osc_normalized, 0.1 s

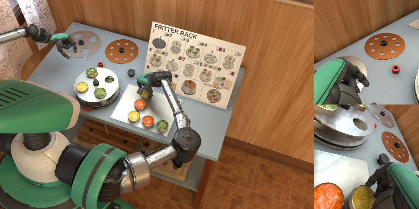R 578 -66 27, 0 0 -100, 42 91 0, 31, tips 15 14 124, 15 78 126, 6 43 73, -10 40 65, -21 39 58. L 590 340 96, -7 -40 -91, -99 17 1, 20, tips 15 -22 124, 15 -71 125, 6 -44 74, -10 -40 66, -21 -39 60. Base. Camera -187 -507 1213, 51 25 -83, 43 -90 -1

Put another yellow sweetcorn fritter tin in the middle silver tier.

[-0.002, 0.009, 0.033, 0.000, 0.000, 0.000, 0.67, 0.001, 0.006, -0.001, 0.001, -0.009, -0.004, 0.000, 0.000, -0.010, 0.000, 0.000, -0.010, 0.000, 0.000, -0.009, 0.000, 0.000, 0.000, 0.000, 0.000, 0.000, 0.60, 0.000, 0.000, 0.000, 0.000, 0.000, 0.000, 0.000, 0.000, 0.000, 0.000, 0.000, 0.000, 0.000, 0.000, 0.000, 0.000, 0.000, 0.000]
